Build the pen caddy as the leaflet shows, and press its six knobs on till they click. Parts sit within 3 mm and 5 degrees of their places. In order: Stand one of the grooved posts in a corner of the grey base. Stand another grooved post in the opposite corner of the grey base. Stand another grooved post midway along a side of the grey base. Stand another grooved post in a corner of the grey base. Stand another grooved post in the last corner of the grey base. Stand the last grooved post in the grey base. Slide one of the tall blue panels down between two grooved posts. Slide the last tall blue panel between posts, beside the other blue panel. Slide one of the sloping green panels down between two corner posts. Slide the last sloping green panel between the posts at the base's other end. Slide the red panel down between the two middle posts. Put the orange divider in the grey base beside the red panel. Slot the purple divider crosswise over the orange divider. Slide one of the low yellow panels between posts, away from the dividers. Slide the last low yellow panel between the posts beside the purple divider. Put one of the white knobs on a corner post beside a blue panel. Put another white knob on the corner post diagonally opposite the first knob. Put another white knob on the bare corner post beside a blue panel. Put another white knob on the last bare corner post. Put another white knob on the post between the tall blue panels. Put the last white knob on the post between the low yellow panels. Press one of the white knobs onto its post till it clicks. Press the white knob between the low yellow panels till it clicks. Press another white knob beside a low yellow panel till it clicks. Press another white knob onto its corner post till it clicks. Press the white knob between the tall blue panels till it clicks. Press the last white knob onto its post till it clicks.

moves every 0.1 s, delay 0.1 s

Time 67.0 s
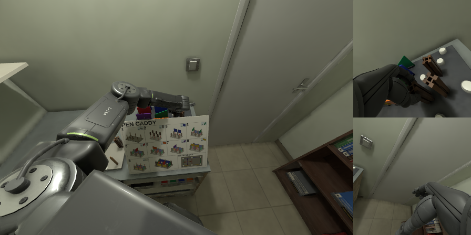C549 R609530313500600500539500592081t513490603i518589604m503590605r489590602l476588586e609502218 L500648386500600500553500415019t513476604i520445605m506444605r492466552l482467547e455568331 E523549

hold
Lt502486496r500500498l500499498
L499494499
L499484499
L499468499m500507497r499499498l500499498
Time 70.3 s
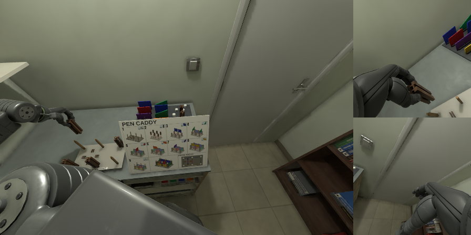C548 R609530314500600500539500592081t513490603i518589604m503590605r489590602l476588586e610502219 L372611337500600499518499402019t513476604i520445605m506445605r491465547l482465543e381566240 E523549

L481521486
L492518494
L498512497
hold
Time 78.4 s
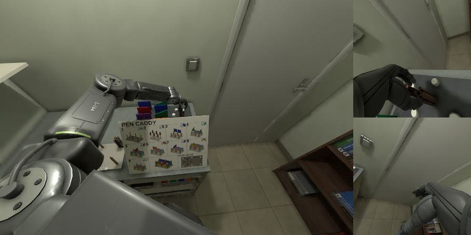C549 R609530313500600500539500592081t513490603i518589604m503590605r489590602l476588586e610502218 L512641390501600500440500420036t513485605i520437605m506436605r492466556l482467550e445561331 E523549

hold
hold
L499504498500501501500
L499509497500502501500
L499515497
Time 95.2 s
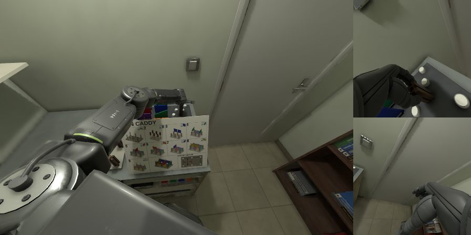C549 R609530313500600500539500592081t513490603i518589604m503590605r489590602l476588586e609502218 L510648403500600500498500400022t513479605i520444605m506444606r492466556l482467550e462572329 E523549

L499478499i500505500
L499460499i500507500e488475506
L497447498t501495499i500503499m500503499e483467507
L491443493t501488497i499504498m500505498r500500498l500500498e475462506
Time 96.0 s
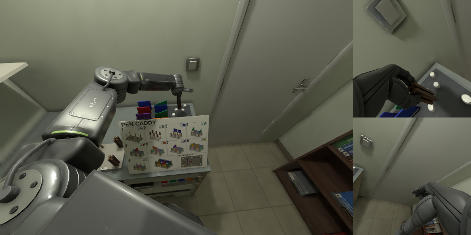C549 R609530313500600500539500592081t513490603i518589604m503590605r489590602l476588586e609502218 L504625400500600500499500400019t513478604i520447606m505446605r492466553l482467548e449556332 E523549

L438490463r500500498l500500498e433488482
L437492462500498500500m500506498r500500498l500500498e435491477
L437493461499498500500e437493472
L437493461499498500500t502485496r500500498l500500498e439495467
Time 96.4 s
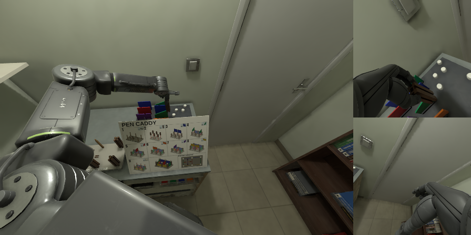C549 R609530313500600500539500592081t513490603i518589604m503590605r489590602l476588586e610502218 L484622388500600501500501400019t512478604i520447605m505446605r492467551l482466546e427551326 E523549

L437493461499498500500
L437493461
L437493461499498500500r500499498l500499498
L437493462
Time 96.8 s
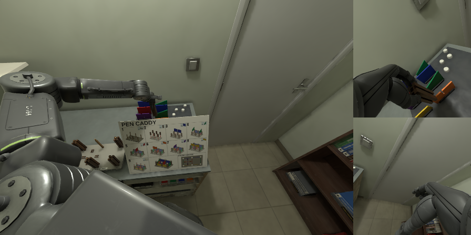C549 R609530313500600500539500592081t513490603i518589604m503590605r489590602l476588586e610502218 L464619376501600500502500400019t512478604i520447605m505446605r492467550l482466544e406550314 E523549

L437493462499498500500
L438493462
L438493461500498501500
L438493461500498501500r500499499l500499500
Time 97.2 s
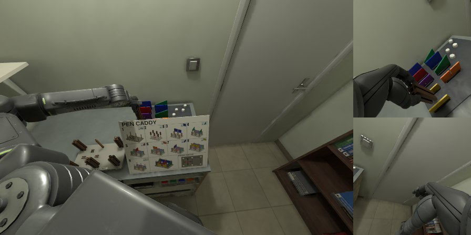C549 R609530314500600500539500592081t513490603i518589604m503590605r489590602l476588586e610502218 L444617365501600500504500400019t513478604i520447605m505446605r492466548l482465543e390554296 E523549

L437493462500498501500e475519426
L438493462499498500500
L438493462499498500500
L439493462499498500500
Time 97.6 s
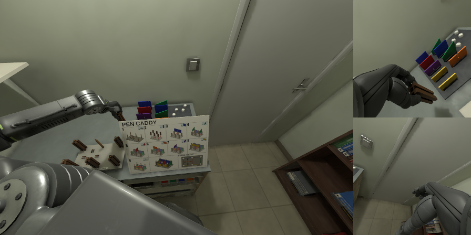C548 R609530314500600500539500592081t513490603i518589604m503590605r489590602l476588586e610502219 L424615353501600500506500400019t513478604i520447605m505446605r492465547l482465543e381560272 E523549

L438493462500498501500e499507433
L438492462500498501500e503504436
L440493463500498501500e506501443
L449501468500498500500e507500456
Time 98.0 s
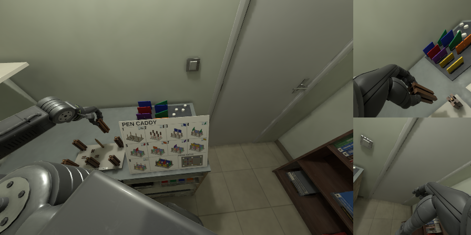C548 R609530314500600500539500592081t513490603i518589604m503590605r489590602l476588586e610502219 L404613341500600500508500400019t513478604i520447605m505446605r492465547l482464543e380563249 E523549

L461510475e506500468
L477518485e504502484
L489520492e502503493
L497515497e501503499
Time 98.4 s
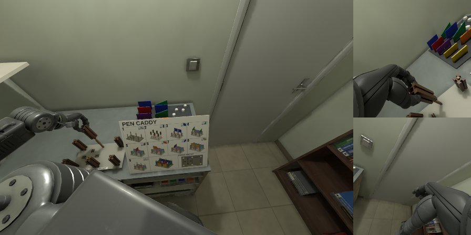C548 R609530314500600500539500592081t513490603i518589604m503590605r489590602l476588586e610502220 L391616334501600500510500400019t513478604i520447605m505446605r492465547l482464543e382563237 E523549

hold
L500502499
hold
hold
hold
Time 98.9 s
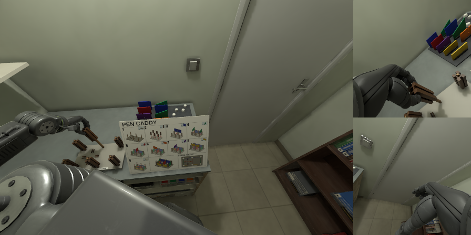C548 R609530314500600500539500592081t513490603i518589604m503590605r489590602l476588586e610502219 L391619334501600500510500400019t513478604i520447605m505446605r492465547l482464543e382564237 E523549

hold
L501499499
hold
L502499499
L501499499
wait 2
L500500500500499503500
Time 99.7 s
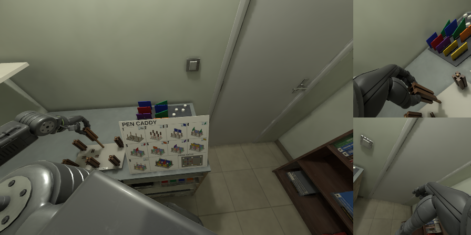C548 R609530314500600500539500592081t513490603i518589604m503590605r489590602l476588586e610502219 L391619334501600500510500400019t513478604i520447605m505446605r492465547l482464543e382564237 E523549

L500501501501498505500
L500501502502497506500
L500501502502497505500
L501501501501498504500
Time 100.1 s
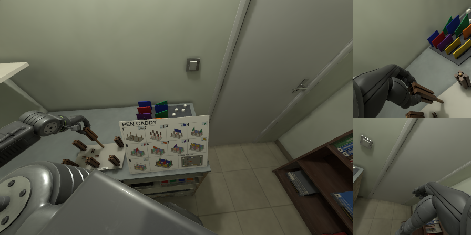C548 R609530314500600500539500592081t513490603i518589604m503590605r489590602l476588586e610502219 L391620334496600501512501401019t513478604i520447605m505446605r492465547l482464543e382564238 E523549

L500502500501499503500
L500504499
L500508499
L500517498
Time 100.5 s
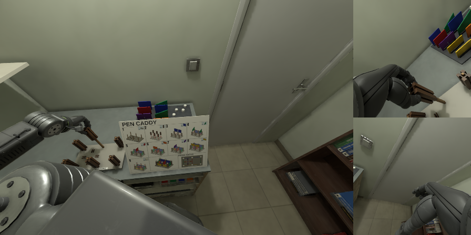C548 R609530314500600500539500592081t513490603i518589604m503590605r489590602l476588586e610502219 L391621335492600502513503401019t513478604i520447605m505446605r492465547l482464543e382565238 E523549

L500526498
L500535499e501512505
L501540499e502517507
L500544499e503520507
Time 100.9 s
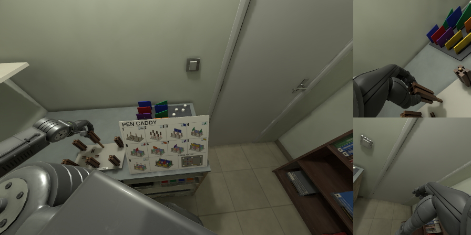C548 R609530314500600500539500592081t513490603i518589604m503590605r489590602l476588586e610502219 L391630335492600502513503401019t513478604i520447605m505446605r492465547l482464543e382567239 E523549

L500543498
L500536498
L501527498
L501515499
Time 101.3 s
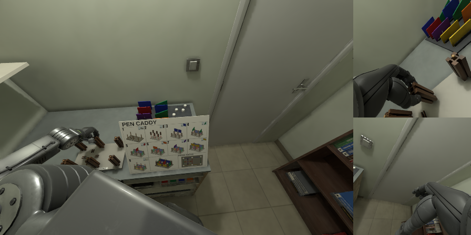C548 R609530314500600500539500592081t513490603i518589604m503590605r489590602l476588586e610502219 L391643335492600502513503401019t513478604i520447605m505446605r492465547l482464543e383573242 E523549

L500507498
hold
L500500498
hold
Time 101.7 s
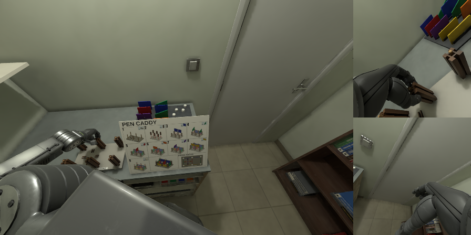C548 R609530314500600500539500592081t513490603i518589604m503590605r489590602l476588586e610502219 L391646335492600502513503401019t513478604i520447605m505446605r492465547l482464543e383575242 E523549

hold
Lt500492498i499504499m500503499
Lt501500500i500500501m500501500
L500499498t500501500i500499500m500499500
L500498499t500502500i500498500m500498500
L500491499t500502500i500498499m500498500
L500483499t500503500i500497500m500497500
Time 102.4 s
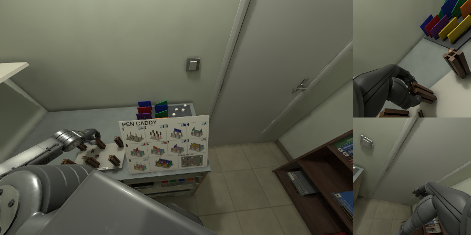C548 R609530314500600500539500592081t513490603i518589604m503590605r489590602l476588586e610502219 L391646335492600502513503401023t513480604i520445606m505444605r492465547l482464543e383575242 E523549

L501471500t500506500i500491500m500493500r500501503l500502502
L503464504t500504500i500492500m500493500l500501502e497487499
L510465514r500501506l501502505
L517474524l500501502
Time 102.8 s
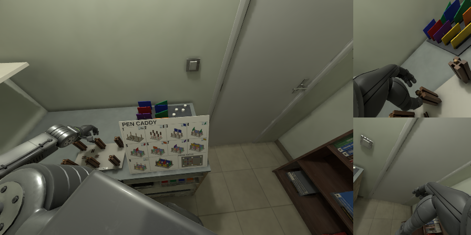C548 R609530314500600500539500592081t513490603i518589604m503590605r489590602l476588586e610502219 L391637336492600502513503401035t513485604i520437606m505438605r492466550l481466544e382571242 E523549

L522485534501501499500l501502503
L524494538r500500502l500501502
L521499533r500500502l501501502e498501537
L516500525e500503528
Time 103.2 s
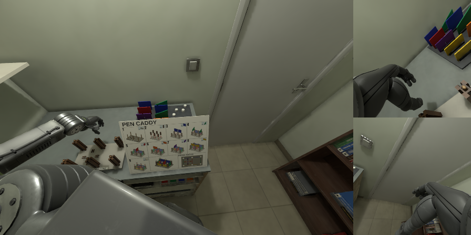C548 R609530314500600500539500592081t513490603i518589604m503590605r489590602l476588586e610502219 L398632346493600502513503401036t513485604i520436606m505437605r492466554l482468548e381570251 E523549

L510499513501500500500l500500501e501503516
hold
hold
L501499499l500499501
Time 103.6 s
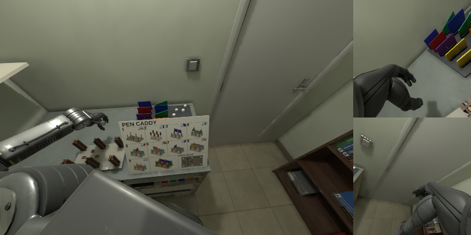C549 R609530314500600500539500592081t513490603i518589604m503590605r489590602l476588586e610502219 L401632351493600503513504401036t513485604i520436606m505436605r492466555l482468549e381571258 E523549

hold
hold
hold
hold
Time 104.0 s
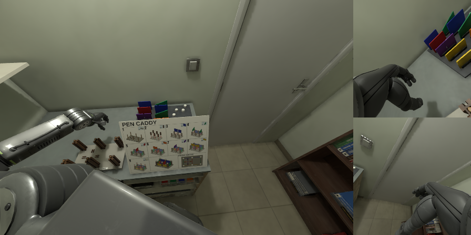C548 R609530314500600500539500592081t513490603i518589604m503590605r489590602l476588586e610502219 L401632352493600503512504401036t513485604i520436606m505436605r492466555l482467550e381571258 E523549

Lt500502501i499496501m500498501r500500501
Lt500510501i499488501m500492501r500502510l501501503
Lt500519500i498481500m499483501r499493532l501500521
Lt500522499i498482499m498478500r497463546l498480539
Lt500517498i498486498m498481499r497448537l493451534
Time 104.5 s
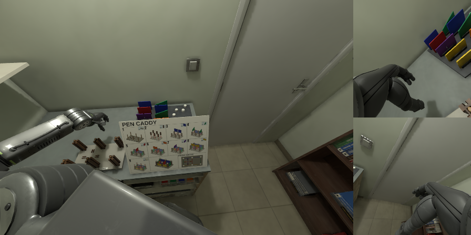C548 R609530314500600500539500592081t513490603i518589604m503590605r489590602l476588586e610502219 L401632352493600503513504401054t513494606i519425607m505429606r492468567l483469555e381571258 E523549

Lr499454517l493449517
Li500497499r500475501l496462498
Lr500487498l500485495
L500499500t500494501i500503501m500503500r500499499l501508502
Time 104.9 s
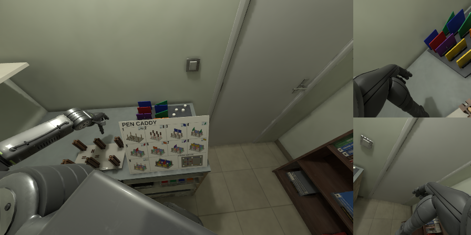C548 R609530314500600500539500592081t513490603i518589604m503590605r489590602l476588586e610502219 L401632351493600503512504401081t513510603i518413605m503411605r489417604l476419589e381571258 E523549

L498499509501500500500t500488501i500509501m500508500r500507499l501512505e499493512
L497499520t500485501i500512501m500512500r500511500l500505503e498483524
L498499536501501499500t500487500i500510500m500512500r500511500l500503501e500472543
L502500548501501499500t500488500i500509499m500512500r500512500l500507500e505467558
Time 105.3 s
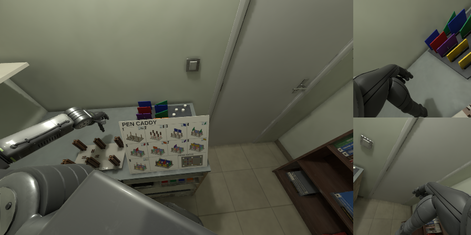C548 R609530314500600500539500592081t513490603i518589604m503590605r489590602l476588586e610502219 L401632354493600504513505401068t513500605i518421606m503417605r490420602l477425591e380569262 E523549

L511500557502502499500t500487500i500509500m500512500r500511500l500514501e512468567
L521501559502501499500t500487500i500510500m500512500r500511500l500513500e520475569
L532501558503501498500t500489500i500512500m500512500r500512500l500511500e526483567
L541501555t500492500i500512500m500512500r500511500l500505500e532489564
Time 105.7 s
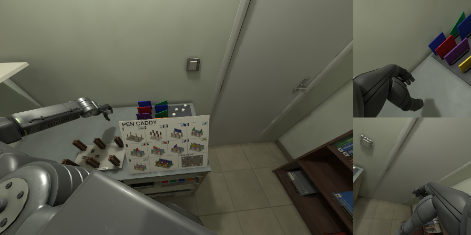C549 R609530314500600500539500592081t513490603i518589604m503590605r489590602l476588586e610502219 L403633371495600505511505401040t513485605i518432606m503432605r490433602l477436592e384559281 E523549

L546501553503501499500t500497500i500506500m500505500r500506500l500503500e536495561
Re500503502 L550501553502502499500i500503500m500503500r500503500e540500557
L551501553502502499500t500496499i500504499m500502499
L552502552502501499500t500499500i500503500m500503500
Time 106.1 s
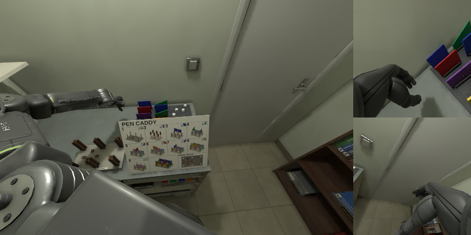C549 R609529314500600500539500592081t513490603i518589604m503590605r489590602l476588586e610502219 L416633389496600507510507401024t513478605i518442606m503442606r490443602l477442592e394555301 E523549

L552502552502501499500t500496499i500504499m500502499
L551502551502501499500t500501500i500500501m500501500
L546506547502501499500i500499500
L539511539503501499500i500499500
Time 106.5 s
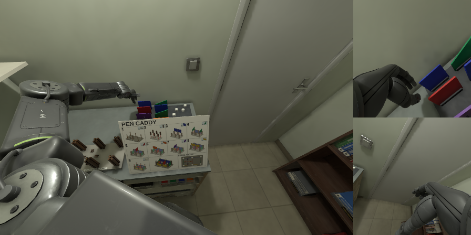C549 R609529314500600500539500592081t513490603i518589604m503590605r489590602l476588586e610502218 L433634407498600508509508401018t513476604i518446605m503444605r490443602l477442592e411557317 E523549

L526517525
L513519512
L503515503
hold
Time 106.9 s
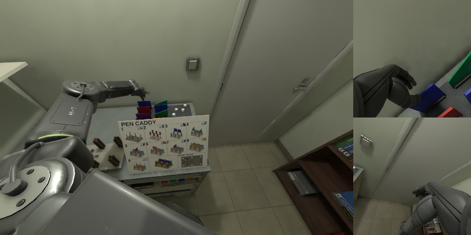C549 R609529313500600500539500592081t513490603i518589604m503590605r489590602l476588586e610502218 L443639417499600510508510401020t513477604i518445605m503444605r490443602l477442592e425564325 E523549

hold
hold
hold
L501502498
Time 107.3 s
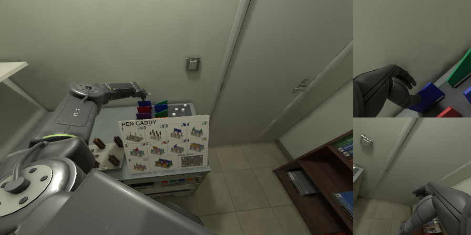C549 R609529313500600500539500592081t513490603i518589604m503590605r489590602l476588586e610502218 L443641418499599510508511401020t513477604i518445605m503444605r490443602l477442592e427565325 E523549

L502506498
L502512498
L501515498499500499500
L501515498
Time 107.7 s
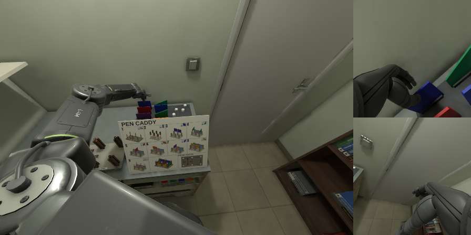C549 R609529313500600500539500592081t513490603i518589604m503590605r489590602l476588586e610502218 L443644418499599510508510401020t513477604i518445605m503444605r490443602l477442592e427567325 E523549

L500511498500500500500
hold
hold
hold
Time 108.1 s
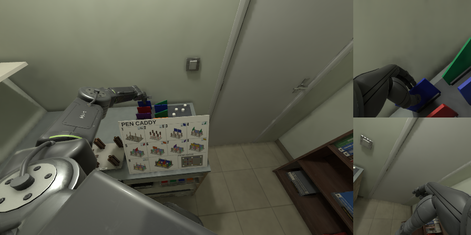C549 R609529313500600500539500592081t513490603i518589604m503590605r489590602l476588586e610502218 L444648418499600510508510401020t513477604i518445605m503444605r490443602l477442592e430570326 E523549

hold
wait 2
L500499497
hold
hold
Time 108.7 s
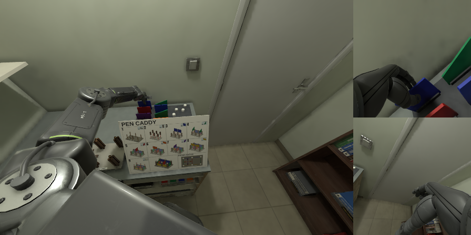C549 R609529313500600500539500592081t513490603i518589604m503590605r489590602l476588586e610502218 L444648417499599510508510401020t513477604i518445605m503444605r490443602l477442592e430570326 E523549

hold
Lt500498500i500502500m500502500r500504500l500503500
Lt500496500i500505500m500504500r500506500l500505500
Lm500505500l500505500
Lt500496500i500505500m500505500r500506500l500505500
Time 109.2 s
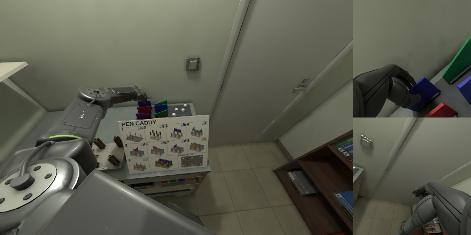C549 R609529313500600500539500592081t513490603i518589604m503590605r489590602l476588586e610502218 L443648417499599510508510401017t513476604i518446605m503446605r490446603l477444592e430570326 E523549

L500500498t500497500i500505500m500505500r500506500l500505500
Lt500497500i500505500m500505500r500506500l500505500
Lt500497500i500505500m500505500r500506499l500505500
Lt500496500i500505500m500505500l501505500
